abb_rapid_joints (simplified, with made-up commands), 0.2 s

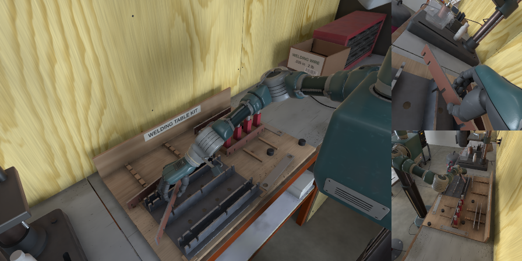R joints 72 13 -102 94 43 -29 36, 462 227 95, 8 22 -97, 36 90 23, 25, tips 15 27 124, 24 67 125, 6 67 125, -10 40 66, -22 39 59. Torso joints 796. Base. Camera 31 489 749, 58 -53 -62, -70 -71 -6
MoveAbsJ [71.9,12.7,-102.5,94.1,42.6,-29.4,36.3], v10, fine, tool0;
g_MoveTo 25.1;
Set_thumb [15.2,26.6,124.4];
Set_index [24.1,66.8,125.4];
Set_middle [6.0,66.5,125.5];
Set_ring [-10.1,40.1,66.1];
Set_little [-21.6,39.1,59.3];
Set_torso [795.6];
Set_base [0.0,0.0,0.0];

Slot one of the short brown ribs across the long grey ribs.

MoveAbsJ [65.5,12.5,-96.4,97.1,30.6,-40.9,46.1], v150, fine, tool0;
Set_thumb [15.1,26.8,124.4];
Set_index [24.1,66.6,125.4];
Set_middle [5.8,66.2,124.7];
Set_ring [-10.1,40.3,66.0];
Set_little [-21.4,39.1,59.4];
